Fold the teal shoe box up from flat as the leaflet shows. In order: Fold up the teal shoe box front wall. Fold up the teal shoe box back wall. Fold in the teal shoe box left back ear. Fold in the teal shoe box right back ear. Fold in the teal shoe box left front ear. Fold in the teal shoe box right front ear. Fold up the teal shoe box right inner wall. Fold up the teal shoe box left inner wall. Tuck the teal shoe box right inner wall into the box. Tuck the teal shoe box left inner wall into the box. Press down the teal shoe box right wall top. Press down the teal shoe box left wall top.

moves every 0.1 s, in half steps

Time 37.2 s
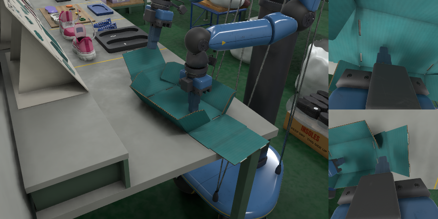C534 R489604490478596484438499578000e544570564 L523640448500600500438500578000e599570472

R542516450 L513390480
R536520460503498496500 L520404477
R530522465504498494500 L527436469500502500500
R523520471504500494500 L534472456500504500500
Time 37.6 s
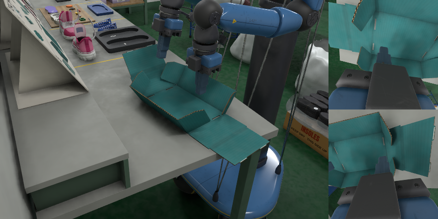C534 R497609480482597486437500578000e541570559 L528619441499600500438499579000e601570472

R520518472504500494500 L545494442498506501500
R517520476504500494500 L557500430496508502500
R516520479504500494500 L566500421496510504500
R518520482505500493500 L569500415494512505500
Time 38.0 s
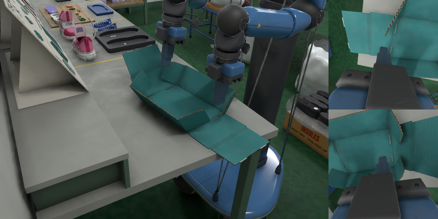C534 R501613475486598489438500578000e539570555 L541619425496600498444499583000e605570475

R514522484505500493500 L568500417495512503500
R513528487505500491500 L563500420496510502500
R509538487506500490500 L558508427
R507552488506500490500 L552520434498502496500
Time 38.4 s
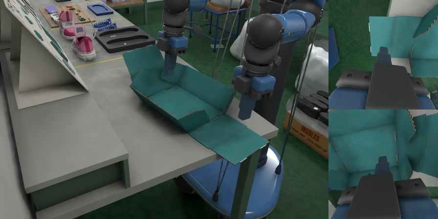C534 R504621471493600494438500578000e537569550 L554621409494600497449500586000e605570475

R508568489508500489500 L547540441501502493500
R507584492508500489500 L542562446503500492500
R506582495507500492500 L533568459504500494500
R504568498504500496500 L520562477502500495500
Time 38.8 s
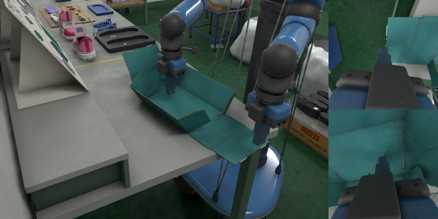C534 R505638470499600500438499578000e535568544 L562633399499600500449499586000e601570469

R502548499 L510550488
R501534502 L503538496
R500518500 L501524502
R501516502 L501512502
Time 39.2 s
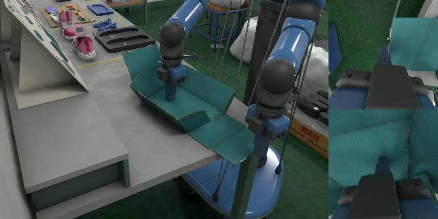C534 R505643470500600500438500578000e534567542 L563641398500600500449500586000e600570467

hold
R501516502
hold
hold
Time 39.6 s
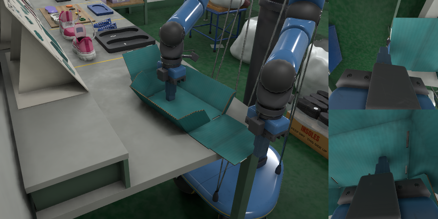C534 R505643470500600500438500578000e534567542 L563641398500600499449500586000e600570468

L497510499
L495520503
L490516507
L487506511499500503500
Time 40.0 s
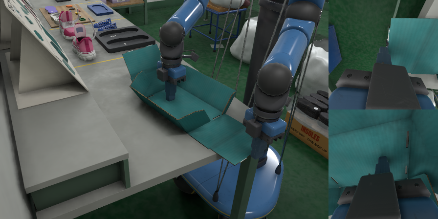C534 R505643470500600500438500578000e534567542 L562644399500600499449500586000e600570468

L491498509486500525500
L494492505478496546500
L496486511495476545500
L495484512522458536500
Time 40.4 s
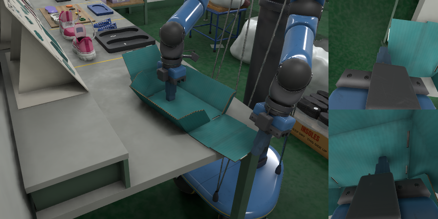C534 R505643470500600500438499578000e534567542 L562641400473596491439491579000e605570478

R501516502499500498500 L495484509545462533500
L494480505555478535500
L488466508558490541500
L484450512556498541500
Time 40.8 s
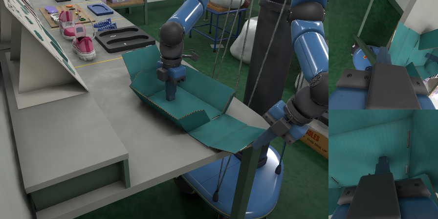C534 R505643470500600500438500578000e534567542 L561637401451585517436451559000e602570468

L478442522555506535500
L470444530552512528500
L464452531536516518500
L460462533518516509500
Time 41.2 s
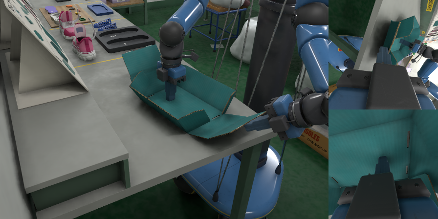C534 R505643470500600500438500578000e534567542 L554624408438561550454421540000e601568456

L460482537504514504500
L462502541495510503500
L462518541485508501500
L466524539478508495500
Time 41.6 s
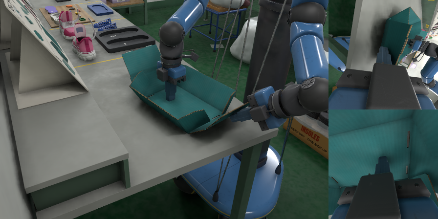C534 R505643470500600500438500578000e534567542 L546625417442564550458424549000e600569461

L468504536467502483500
L469478533456496475500
R501516502 L467468536456494475500
L463472543460494477500
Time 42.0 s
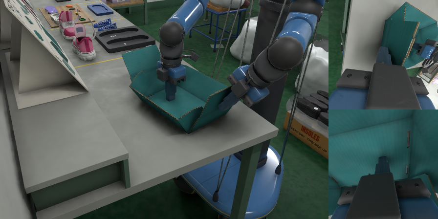C534 R505643470500600500438500578000e534567542 L540620426455585526445451568000e605570477

L461482544461496479500
L462490545462498481500
L458498550468498485500
L457506548479498488500
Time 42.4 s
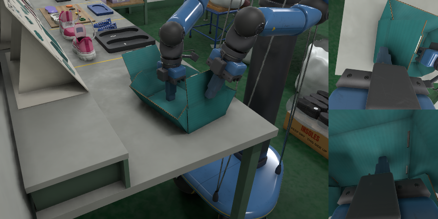C534 R505643470500600500438500578000e534567542 L531619436467594500439478576000e615569482

L467510536488500495500
L480506519496500497500
L510492484504500500500
L537476448509500505500
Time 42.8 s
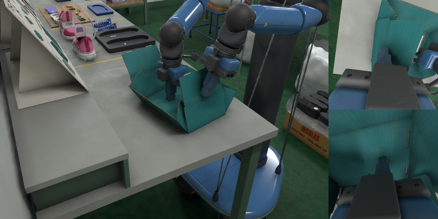C534 R505643470500600500438500578000e534567542 L531618437469595498439482577000e616569481

L552474430510500506500
L558480423507500505500
L560478419503500501500
L559472420496500496500
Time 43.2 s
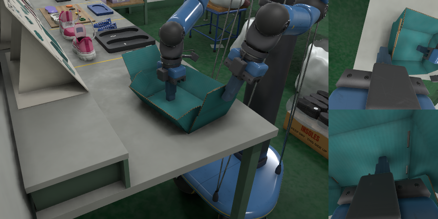C534 R505643470500600500438500578000e534567542 L544612421466594501439478576000e611569483

L550460433485500487500
L536452451478502482514
L512468483480516481511
L490492512481534480522
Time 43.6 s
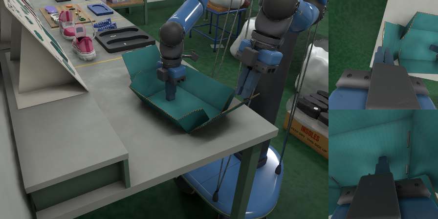C534 R505643470500600500438500578000e534567542 L549605414477597489445496583014e609569481

L476504532485552478500
L470504539488564479522
L475506535492566484500
L481510529496566488536
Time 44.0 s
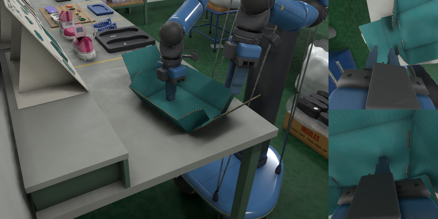C534 R505643470500600500438500578000e534567542 L544606422485598489489510599036e610569480

L484516526504568494500
L486520525508570498521
L486522522508570503500
L488526521508568507515
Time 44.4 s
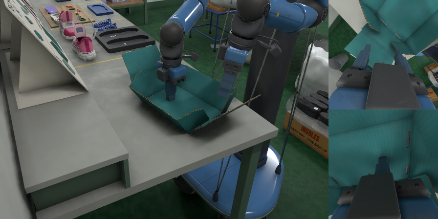C534 R505643470500600500438500578000e534567542 L541610428483599502541506591071e609570479

L491526518508564512500
L493524517508560512516
L494520514507550510500
L493516512505538511500
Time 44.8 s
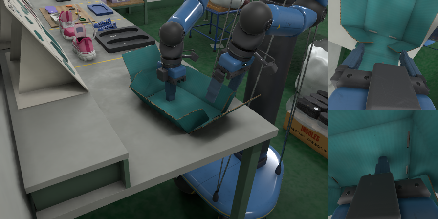C534 R505643470500600500438500578000e534567542 L540615432478596515574506567094e609570479

L496510506503520505500
L498504501501506502500
hold
hold
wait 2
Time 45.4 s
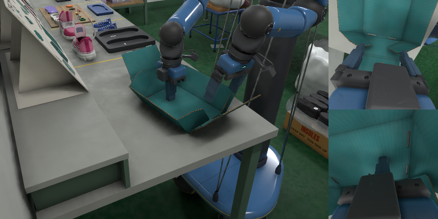C534 R505643470500600500438500578000e534567542 L540616433477596517578507562094e609570479

L498502496
L497502495
hold
hold
hold
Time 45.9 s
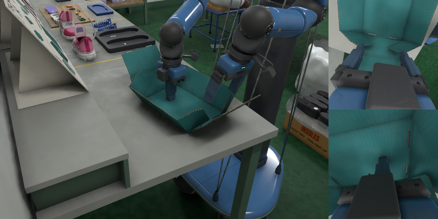C534 R505643470500600500438500578000e534567542 L540616432477596517578507562094e608570479

L500510500
L500518500498500501500
L500520500497500504500
L497518499497500504500
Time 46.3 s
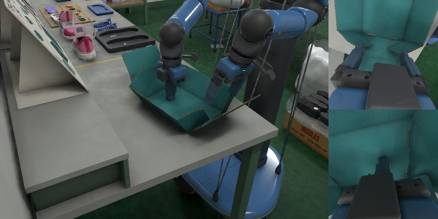C534 R505643470500600500438500578000e534567542 L540619433476596516578509562094e610570480

L485512492496494502500
L471512487494488501500
L465516484492486502500
L468518485494484501500
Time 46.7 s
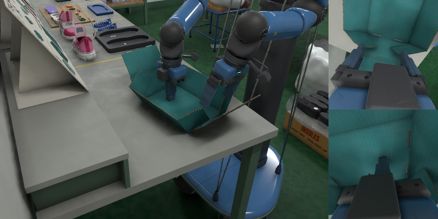C534 R505643470500600500438500578000e534567542 L535620430474596510573513567093e608570478

L480520492502488495500
L493520499508496489490
L498516510500502487500
L499516521493504486481
